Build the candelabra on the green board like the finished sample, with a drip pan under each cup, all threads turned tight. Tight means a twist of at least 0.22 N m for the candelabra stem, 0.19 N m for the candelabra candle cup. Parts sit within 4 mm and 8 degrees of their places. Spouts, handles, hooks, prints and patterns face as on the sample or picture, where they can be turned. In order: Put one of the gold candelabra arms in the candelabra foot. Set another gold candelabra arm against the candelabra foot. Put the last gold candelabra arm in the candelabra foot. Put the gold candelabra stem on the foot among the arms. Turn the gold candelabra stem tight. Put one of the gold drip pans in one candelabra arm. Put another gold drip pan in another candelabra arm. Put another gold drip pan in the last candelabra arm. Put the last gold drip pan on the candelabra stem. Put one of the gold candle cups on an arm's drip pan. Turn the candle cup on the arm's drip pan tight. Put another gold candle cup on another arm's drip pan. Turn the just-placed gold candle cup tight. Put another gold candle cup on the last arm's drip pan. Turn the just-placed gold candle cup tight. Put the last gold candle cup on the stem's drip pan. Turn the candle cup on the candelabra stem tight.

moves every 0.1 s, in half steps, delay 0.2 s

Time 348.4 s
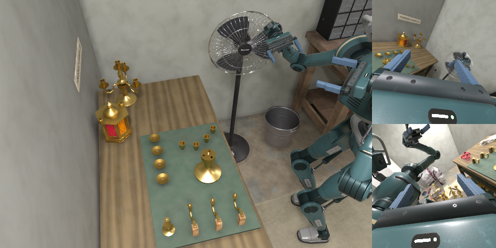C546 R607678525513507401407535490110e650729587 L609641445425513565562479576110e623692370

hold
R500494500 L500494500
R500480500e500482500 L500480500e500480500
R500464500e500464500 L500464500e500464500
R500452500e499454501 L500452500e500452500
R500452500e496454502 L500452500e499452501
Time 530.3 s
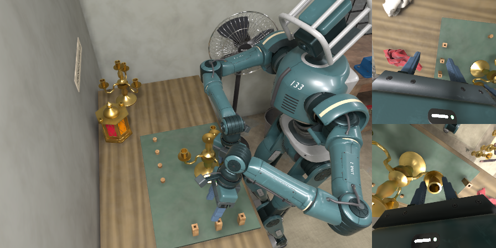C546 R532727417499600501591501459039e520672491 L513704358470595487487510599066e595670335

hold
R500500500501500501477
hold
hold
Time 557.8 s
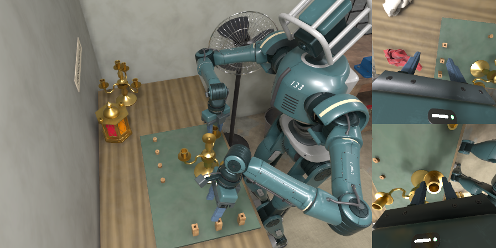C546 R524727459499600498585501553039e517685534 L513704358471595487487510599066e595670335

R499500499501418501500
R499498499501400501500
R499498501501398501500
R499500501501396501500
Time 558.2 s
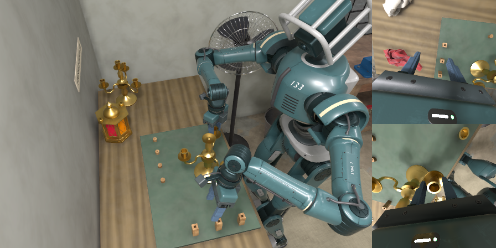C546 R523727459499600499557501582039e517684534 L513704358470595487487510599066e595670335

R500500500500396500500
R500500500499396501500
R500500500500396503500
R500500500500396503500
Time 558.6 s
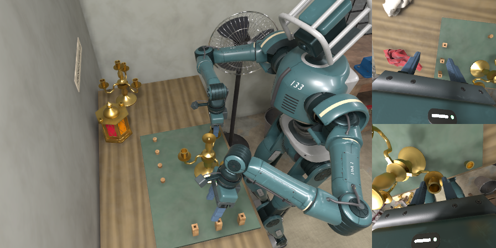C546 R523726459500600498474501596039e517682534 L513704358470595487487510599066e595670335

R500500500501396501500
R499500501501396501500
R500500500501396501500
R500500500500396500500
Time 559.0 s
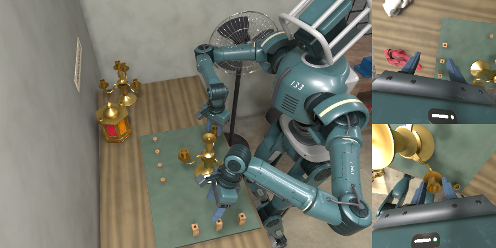C546 R523726459499600499414500551039e516680534 L513704358470595487487510599066e595670335

R500500500499396501500
R500500500500396503500
R500500500500396503500
R500500500501396501500
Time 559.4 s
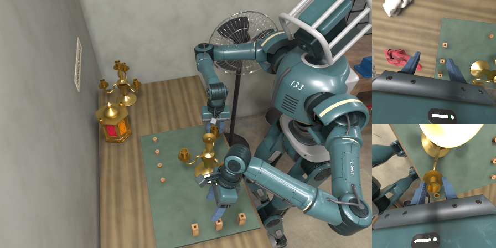C546 R523726460499600498403499476039e516678535 L513704358470595487487510599066e595670335

R500500500501394501500
R500500500501394501500
R500500500501396501500
R500500500501396501500
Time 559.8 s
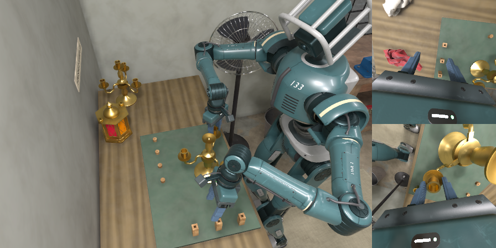C546 R523726459500600499449499414039e516677535 L513704358470595487487510599066e595670335

R500500500499396501500
R500500500499396501500
R500500500501396501500
R500500500501396501500
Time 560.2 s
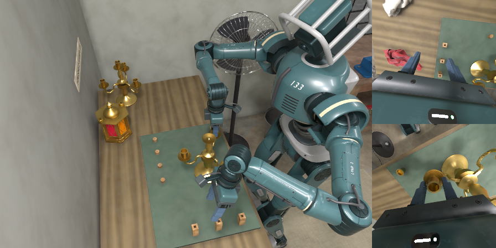C546 R523726459500600498513498401039e516676535 L513704358470595487487510599066e595670335

R500500500501396501500
R500500500500396503500
R500500500500402503500
R500500500501438501500
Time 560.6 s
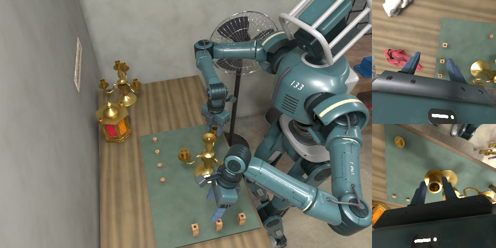C546 R523726459500600498585499447039e516675535 L513704358470595487487510599066e595670335

R500500500500478500500
hold
R500500500500500500477
hold
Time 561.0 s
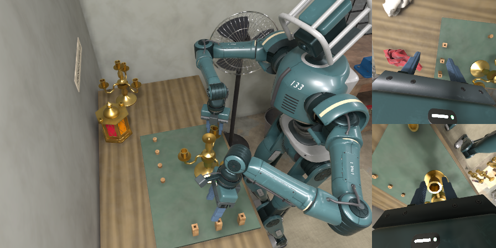C546 R523726459500600498596500472039e516674535 L513704358470595487487510599066e595670335

hold
hold
hold
hold
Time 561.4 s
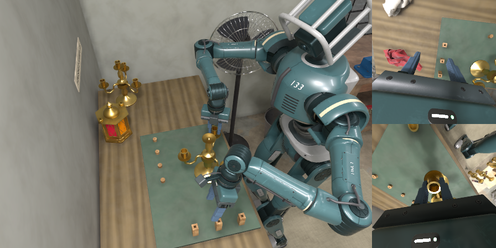C546 R523726459500600499596500472027e516674535 L513704358470595487487510599066e595670335

R500500500500508500500
R500500500500546500500
R500500500499588499500
R500500500499608499500e500500503
R500500500499612499500
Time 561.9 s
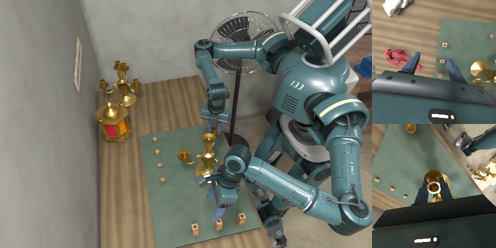C546 R523726459499600499587500451027e516675535 L513704358470595487487510599066e595670335

R500500500499612499500
R500500500499612499500
R500500500499612499500
R500500500499612499500
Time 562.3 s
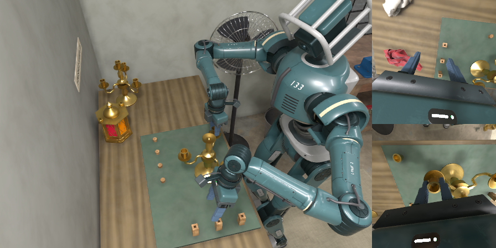C546 R523727459499600499522499402027e516676535 L513704358471595487487510599066e595670335

R500502500499610499500
R500502500500610497500
R500500500500612497500e500500500
R500502500500612497500
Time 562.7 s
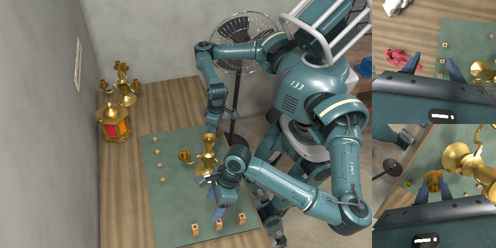C546 R523727460500600498443498418027e516678535 L513704358470595487487510599066e595670335

R500502500501612499500
R500502500501612499500
R500502500500612497500
R500502500500612497500
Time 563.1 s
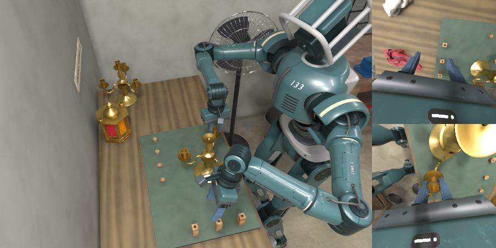C546 R523727459500600498403499476027e516678535 L513704358470595487487510599066e595670335

R500502500501612499500
R500502500501610499500
R500502500500610497500
R500502500500612497500
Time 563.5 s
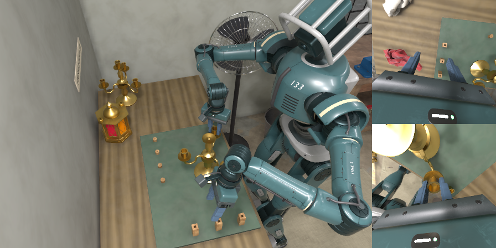C546 R523727459499600498423501564027e516681535 L513704358470595487487510599066e595670335

R500502500500612497500
R500502500500612497500e500502497
R500502500500612497500
R500502500500612497500
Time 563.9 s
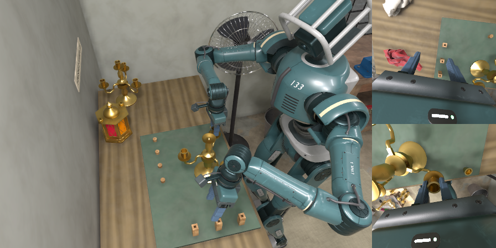C546 R523727460499600498495502600027e517682534 L513704358470595487487510599066e595670335

R500502500500612497500
R500502500500604497500
R500500500500564497500
R500500500501524499500
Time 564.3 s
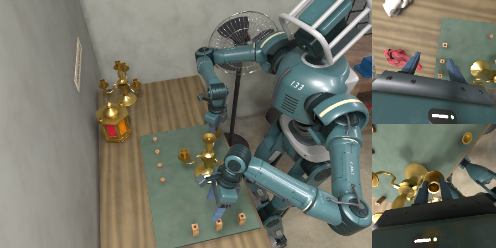C546 R523727460499600498571502571027e517685534 L513704358470595487487510599066e595670335

hold
hold
R500502500500500500512
hold
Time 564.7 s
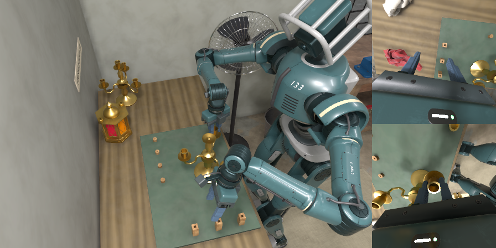C546 R523727460499600499583501556027e517685534 L513704358470595487487510599066e595670335

hold
hold
R500500500500492500500
R499500499500452500500
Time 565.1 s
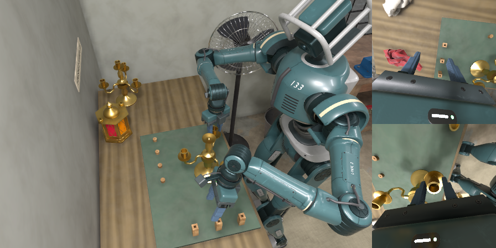C546 R523727460499600499583501556039e517685534 L513704358470595487487510599066e595670335

R499498499500412500500
R499498501501394501500
R499500501500390503500
R500500500500388503500
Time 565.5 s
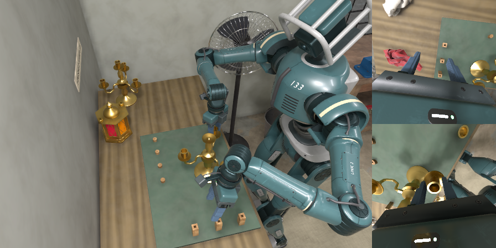C546 R523727459500600498552501586039e517683534 L513704358470595487487510599066e595670335

R500500500500388503500
R500500500500388503500
R499500501501388501500
R500500500501388501500
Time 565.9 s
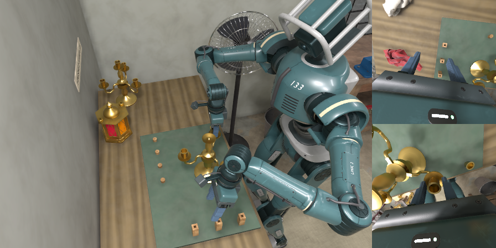C546 R523727459499600498482501598039e517682534 L513704358470595487487510599066e595670335

R500500500500388503500
R500500500500388503500
R500500500501388501500
R500500500501388501500
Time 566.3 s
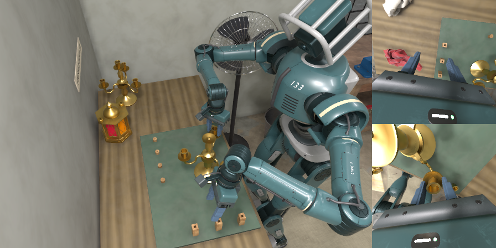C546 R523727460499600498415500553039e516680535 L513704358471595487487510599066e595670335

R500500500500388503500
R500500500499388501500
R500500500501388501500
R500500500501390501500
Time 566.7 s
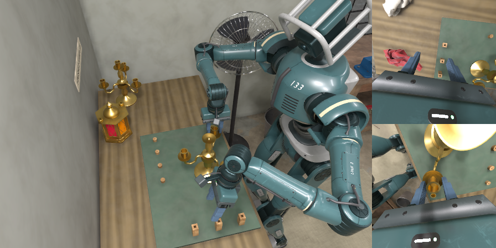C546 R523727460499600498407499463039e516678535 L513704358470595487487510599066e595670335

R500500500501388501500
R500500500500388503500
R500500500500388503500
R500500500501388501500
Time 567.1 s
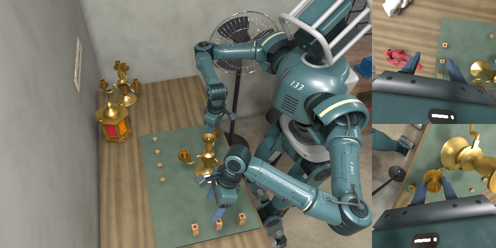C546 R523727460500600499465499406039e516676535 L513704358470595487487510599066e595670335

R500500500501388501500
R500500500500388503500
R500500500500388503500
R500500500501388501500
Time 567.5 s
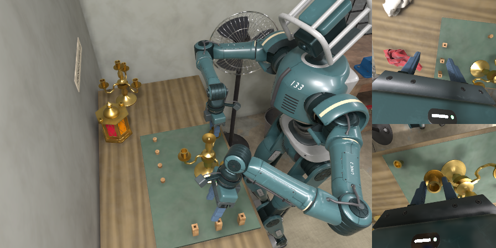C546 R523727459500600498546499411039e516675535 L513704358471595487487510599066e595670335

R500500500501396501500
R500500500501434501500
R500500500500476500500
hold
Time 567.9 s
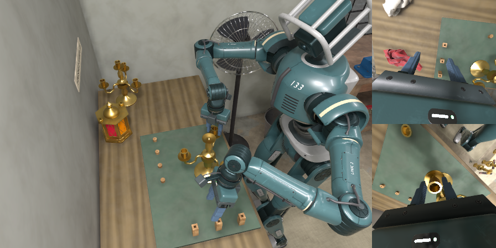C546 R523727460500600499595500468039e516674535 L513704358470595487487510599066e595670335

R500500500500502500478
hold
hold
hold
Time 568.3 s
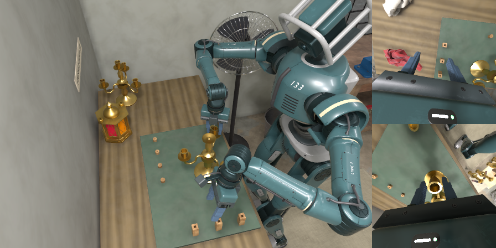C546 R523727460500600499596500472033e516674535 L513704358470595487487510599066e595670335

R499500499500508500500
R500500500500546500500
R500500500499586499500
R500500500499606499500e500500506
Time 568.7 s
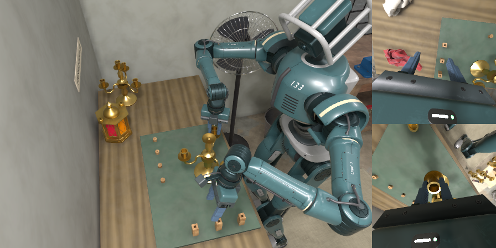C546 R523727460500600499594500466027e516674535 L513704358470595487487510599066e595670335

R499500499499612499500
R499500499499612499500
R499500499499612499500
R497500500499612499500
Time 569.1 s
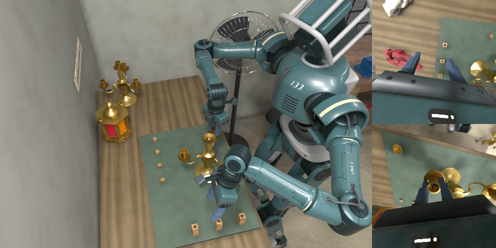C546 R523727460500600499542499409027e516675535 L513704358470595487487510599066e595670335

R499502501499612499500
R500502500499612499500
R500500500499612499500
R500500500500612497500
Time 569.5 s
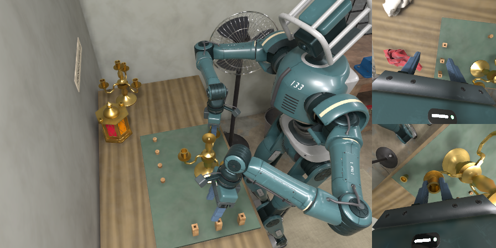C546 R523727460500600498462498408027e516677535 L513704358470595487487510599066e595670335

R500500500500610497500e500500497
R500502500501612499500
R500502500501612499500
R500502500500612497500
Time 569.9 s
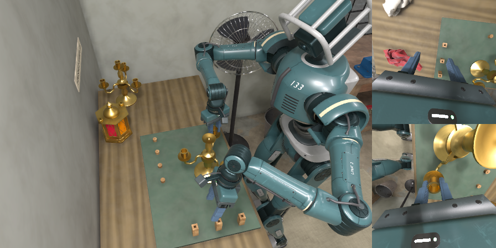C546 R523727460500600498406499466027e516678535 L513704358471595487487510599066e595670335

R500502500500610497500
R500502500500612497500
R500502500501612499500
R500502500501612499500
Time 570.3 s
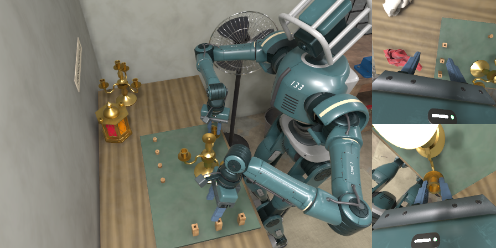C546 R523727460500600498411501546027e516680535 L513704358470595487487510599066e595670335

R500502500500612497500
R500502500500612497500
R500502500500612497500
R500502500500612497500
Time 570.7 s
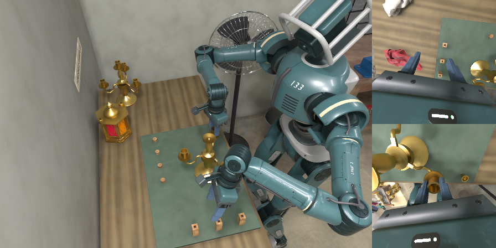C546 R523727460499600498475502597027e517683535 L513704358470595487487510599066e595670335

R501502499500610497500e500504497
R501502499500610497500
R501502499500604497500
R500500500500566497500
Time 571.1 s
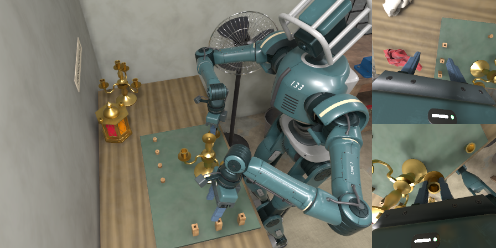C546 R523727460499600498554502584027e517684534 L513704358471595487487510599066e595670335

R500500500500524497500
hold
hold
R500502500500500500512
